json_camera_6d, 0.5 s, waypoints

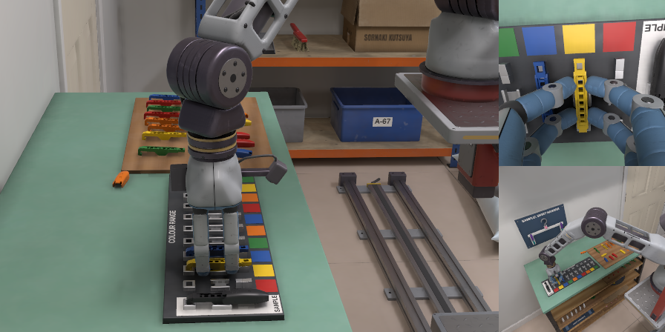R -42 122 973, 2 92 38, 6 38 -92, 7, tips 18 -12 146, 18 11 146, -18 12 146, -18 -11 146. Base. Camera 511, 2 -92 -38
{"arm": {"position": [-0.042, 0.122, 0.973], "rotation": [0.998, -0.041, 0.048, 0.060, 0.383, -0.922], "gripper": 0.007, "thumb": [0.018, -0.012, 0.146], "index": [0.018, 0.011, 0.146], "middle": [-0.018, 0.012, 0.146], "ring": [-0.018, -0.011, 0.146]}, "base": [0.000, 0.000, 0.000]}

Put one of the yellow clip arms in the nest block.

{"arm": {"position": [-0.042, 0.123, 0.973], "rotation": [0.998, -0.041, 0.048, 0.060, 0.383, -0.922], "gripper": 0.009, "thumb": [0.018, -0.013, 0.146], "index": [0.018, 0.012, 0.146], "middle": [-0.018, 0.013, 0.146], "ring": [-0.018, -0.013, 0.146]}, "base": [0.000, -0.001, 0.000]}
